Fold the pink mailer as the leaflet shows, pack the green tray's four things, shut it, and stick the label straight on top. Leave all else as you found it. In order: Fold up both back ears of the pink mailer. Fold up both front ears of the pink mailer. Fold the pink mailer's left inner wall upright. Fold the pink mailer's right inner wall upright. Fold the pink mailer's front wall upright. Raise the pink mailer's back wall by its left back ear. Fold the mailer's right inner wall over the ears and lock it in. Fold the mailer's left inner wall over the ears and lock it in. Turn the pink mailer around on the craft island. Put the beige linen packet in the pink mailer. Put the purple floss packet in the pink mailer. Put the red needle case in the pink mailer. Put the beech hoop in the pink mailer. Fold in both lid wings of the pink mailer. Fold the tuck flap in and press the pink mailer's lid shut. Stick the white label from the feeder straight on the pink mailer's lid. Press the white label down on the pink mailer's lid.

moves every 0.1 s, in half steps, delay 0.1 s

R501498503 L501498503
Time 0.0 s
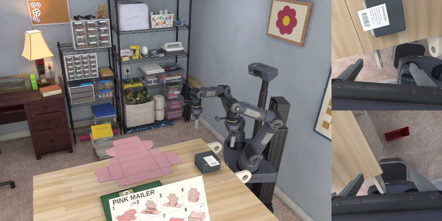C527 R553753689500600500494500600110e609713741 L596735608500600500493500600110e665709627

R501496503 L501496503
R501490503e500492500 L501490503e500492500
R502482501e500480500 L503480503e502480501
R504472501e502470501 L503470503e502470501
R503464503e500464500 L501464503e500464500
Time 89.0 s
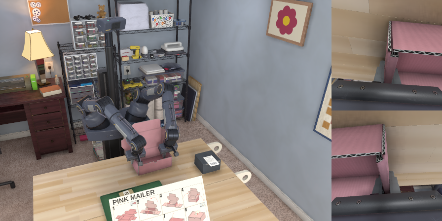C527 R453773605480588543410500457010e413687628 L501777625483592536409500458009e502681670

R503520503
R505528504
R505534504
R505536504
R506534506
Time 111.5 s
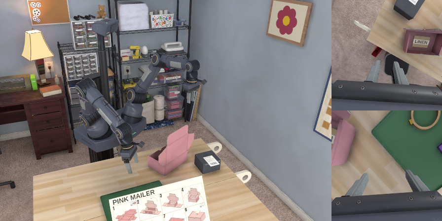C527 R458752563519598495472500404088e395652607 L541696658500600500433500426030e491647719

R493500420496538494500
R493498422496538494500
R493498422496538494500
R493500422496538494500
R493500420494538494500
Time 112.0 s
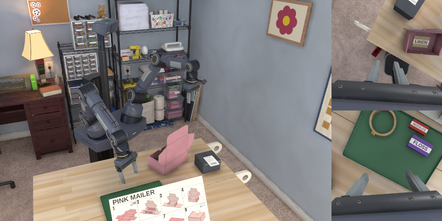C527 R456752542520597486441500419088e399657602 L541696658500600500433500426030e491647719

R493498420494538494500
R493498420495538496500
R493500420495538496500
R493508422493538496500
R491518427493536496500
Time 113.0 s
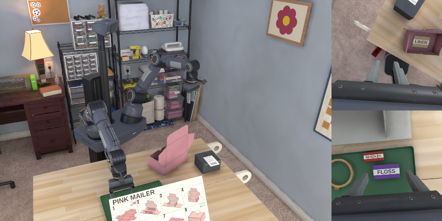C527 R453763508513594469407500463088e411676590 L541696658500600500433500426030e491647719

hold
hold
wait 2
R501496503
hold
R501498503
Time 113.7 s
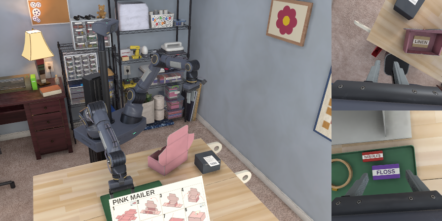C527 R453764508513594468407500463088e411676590 L541696658500600500433500426030e491647719

hold
hold
R502520501500500500513
R504544499
R504558499
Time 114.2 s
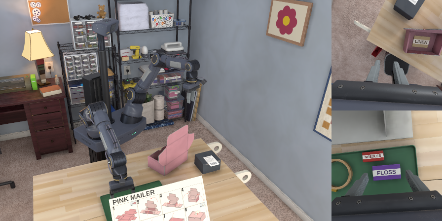C527 R453767508513594468407500463088e411677590 L541696659500600500433500426030e491647719

R500554500
R497538501
R499520504
R499506504
hold
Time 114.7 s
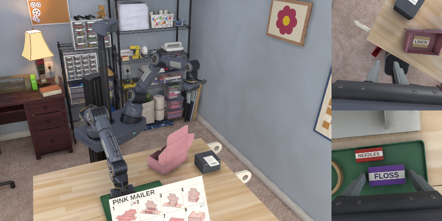C527 R454777508513594468407500463101e413683587 L541696658500600500433500426030e491647719

R499498502
hold
R499498502500500500477
hold
hold
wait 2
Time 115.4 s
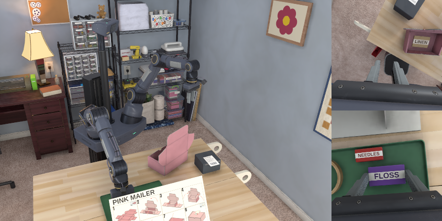C527 R454777508513594468407500463084e413683587 L541696658500600500433500426030e491647719

hold
R499492502
R499466502
R501432504
R500404513500496500500
R501396528500490500500
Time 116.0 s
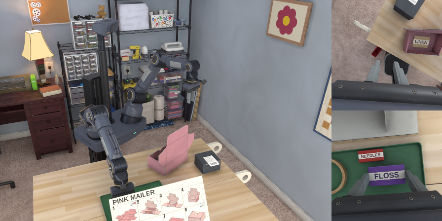C527 R454771508513594468407500463084e413680588 L541696658500600500433500426030e491647719

R505414561500488500500
R509444592500488500500
R512476609500488500500
R513492618500486500500
R511500618502486501500
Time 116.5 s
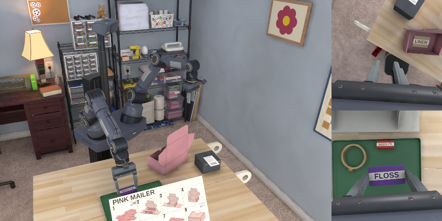C527 R456753525516594469411500454084e407661601 L541696659500600500433500426030e491647719

R513502618502488501500
R519502618502488501500
R526502616500488500500
R538500614500486500500
R548498609500486500500
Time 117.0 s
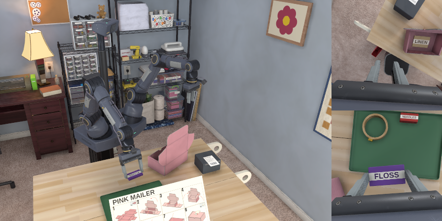C527 R462754555519594471417500444084e406650615 L541696658500600500433500426030e491647719

R558498604502486501500
R564496598502488501500
R569496597500488500500
R567496594500488500500
R571496596500486500500
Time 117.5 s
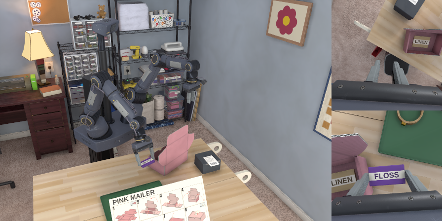C527 R478753581522594474424500435084e413647626 L541696659500600500433500426030e491647718

R571494596500486500500
R569494595500488500500
R568494593501490498500
R560496584501492498500
R548496569
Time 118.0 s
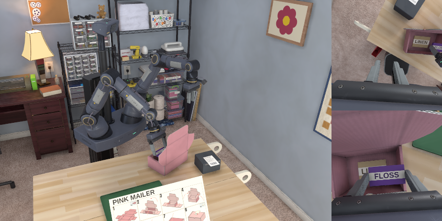C527 R497752605525594476432500427084e423648637 L541696659500600500433500426030e491647719

R528496541
hold
hold
hold
hold
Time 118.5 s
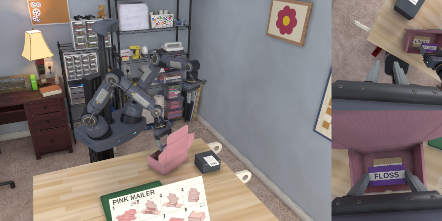C527 R504752614526594477433500426084e427650642 L542696659500600500433500426030e491647719

hold
R496500499
hold
hold
R496498499
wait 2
R497526501
R499554502
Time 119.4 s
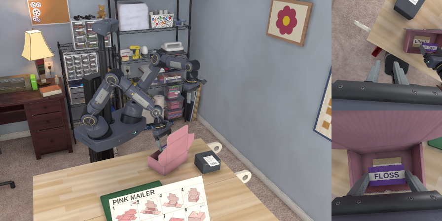C527 R504752614526594477433500426084e427650642 L541696659500600500433500426030e491647719

R497568501
R497566501500498500500
R497564501
R498562499
R498546499
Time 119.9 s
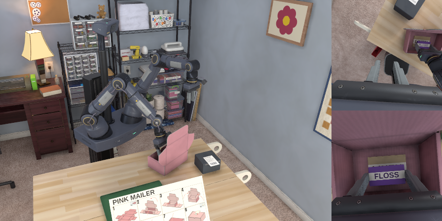C527 R504770614525594477434500425084e436656642 L542696659500600500433500426030e491647719

R497524501
R497508501
hold
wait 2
R497500501500500500514
hold
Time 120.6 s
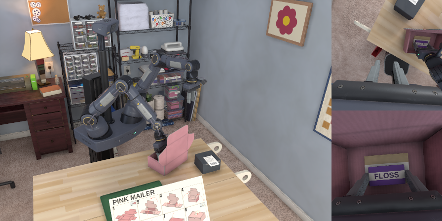C527 R504775614526594477434500425084e440660642 L542696659500600500433500426030e491647719

hold
hold
hold
hold
R498480499
R498450499
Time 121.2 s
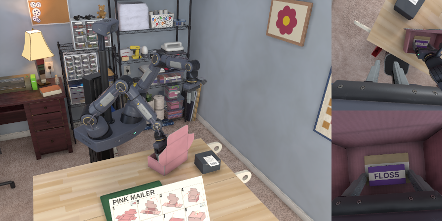C527 R504775614525594477434500425098e440660642 L542696659500600500433500426030e491647719

R494422494
R483408482
R466420457
R448448428
R438476409
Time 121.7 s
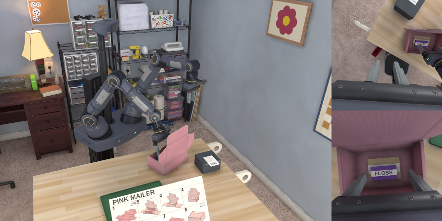C527 R501757610526594477434500425098e428651639 L542696659500600500433500426030e491647719

R431490403
R431498405
R431498405
R434498408498502499500
R435498406498506499500
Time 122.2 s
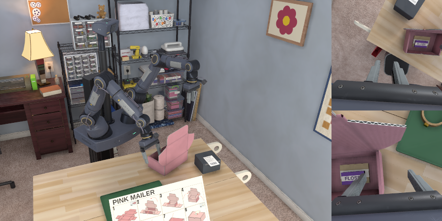C527 R484754586526594478434500425098e414648625 L541696659500600500433500426030e491647719

R436500402497512497500
R437498399496516494500
R447496395496518494500
R461496390493520496500
R478498389493518496500
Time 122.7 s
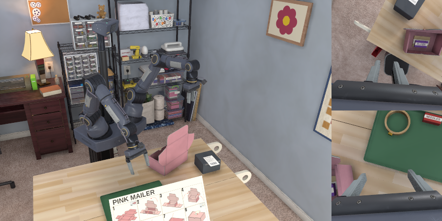C527 R468754560526593472426501433098e405649615 L541696659500600500433500426030e491647719

R493496388493518496500
R503494385495518496500
R510492383493520496500
R509494385493520496500
R509494385493518496500
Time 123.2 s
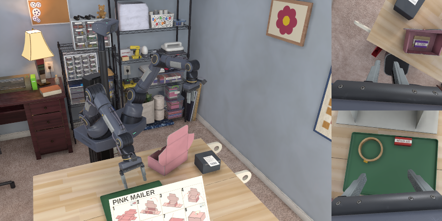C527 R465753530524590464416500446098e408659604 L541696658500600500433500426030e491647719

R509500387493518496500
R508512389491518497500
R507532411492516497500
R503554453
R501554484
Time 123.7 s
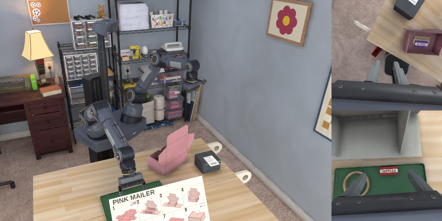C527 R467756502519587455408500460098e416678591 L541696658500600500433500426030e491647719

R500530500
hold
hold
hold
hold
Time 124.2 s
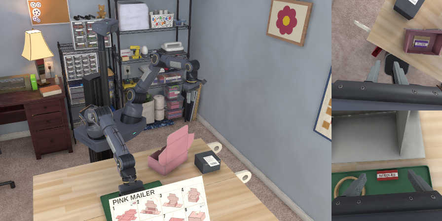C527 R467763499519587454408500461098e418683589 L541696658500600500433500426030e491647719

hold
R501498504
hold
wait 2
R497520501500500500484
R498542499
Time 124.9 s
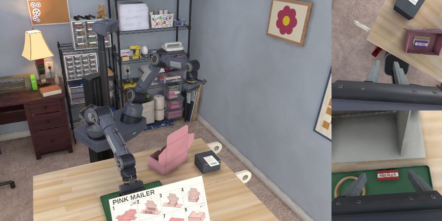C527 R467763500519587454408500461098e418683589 L541696658500600500433500426030e491647719

R498556499
R498550499
R497538501
R499522502
R499506502
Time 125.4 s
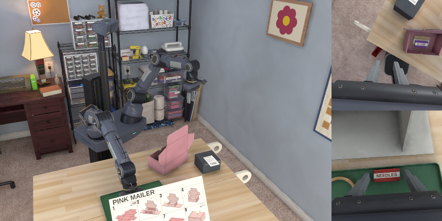C527 R467776499519587455408500461082e419690587 L541696658500600500433500426030e491647719

hold
hold
hold
R499498502498502499477
hold
R499498502500500500500
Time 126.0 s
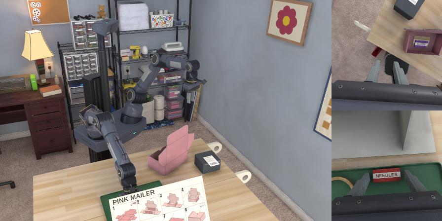C527 R467777499519587454408500462082e420690587 L541696658500600500433500426030e491647719

hold
hold
hold
R499480504
R499450504
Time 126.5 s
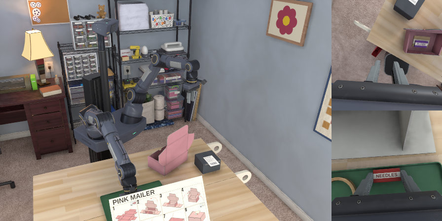C527 R467777499519587454408500462064e420690587 L541696658500600500433500426030e491647719

R500418506500498500500
R499402515500494500500
R504406537500490500500
R508428570500490500500
R512458595500490500500
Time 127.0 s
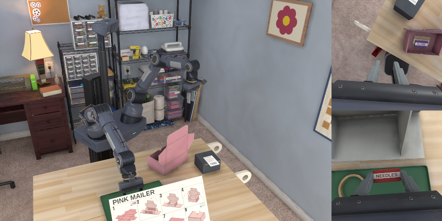C527 R468758503521587455409500458064e416678591 L541696658500600500433500426030e491647719

R514480608500488500500
R513496612502488501500
R510502613502488501500
R508502614500488500500
R502500613500490500500
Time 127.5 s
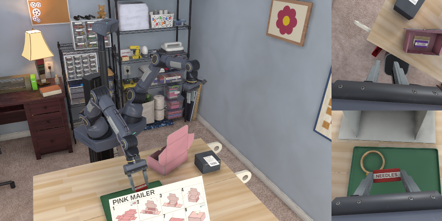C527 R472753529526587457414500449064e414660606 L541696658500600500433500426030e491647719

R495496614500490500500
R488494612502488501500
R488492612502488501500
R494492612500488500500
R512492609500488500500
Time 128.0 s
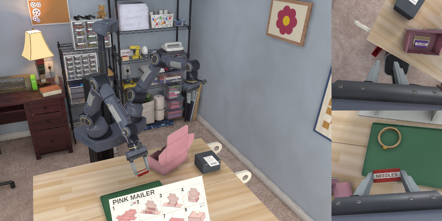C527 R472752559530587460420500440064e411648621 L541696659500600500433500426030e491647719

R533496604500488500500
R555498593502490501500
R571498583500490500500
R581498578500488500500
R585500575500488500500
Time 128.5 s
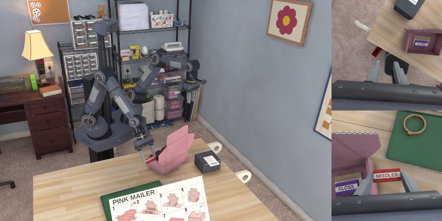C527 R483751584534587463426500432064e416645637 L541696659500600500433500426030e491647718

R585500575500488500500
R586500576500488500500
R578498569501492498500
R571500560
R549498542
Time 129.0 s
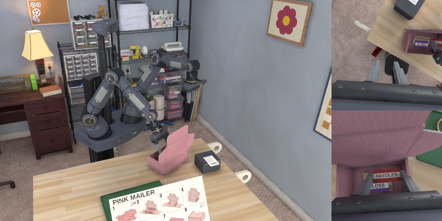C527 R505751602537587466433500426064e428649646 L542696659500600500433500426030e491647719

R522498522500498500500
hold
hold
hold
hold
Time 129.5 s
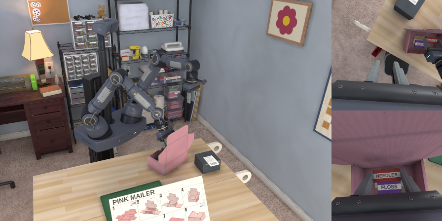C527 R512751608537587467434500425064e432652649 L541696659500600500433500426030e491647719

hold
R497498497
R495498496
hold
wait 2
R498528499
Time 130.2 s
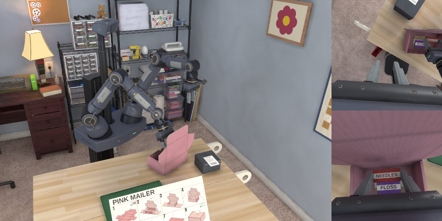C527 R512751607537587467434500425064e432652649 L542696659500600500433500426030e491647719

R500556500
R499570502
R497566501
R496568501
R497562501
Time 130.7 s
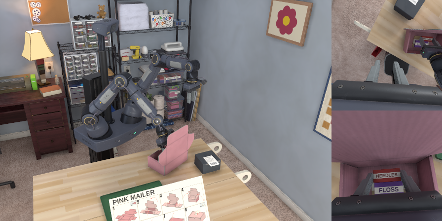C527 R512764607537587467434500425064e439658649 L542696659500600500433500426030e491647719

R497546501
R498526499
hold
hold
hold
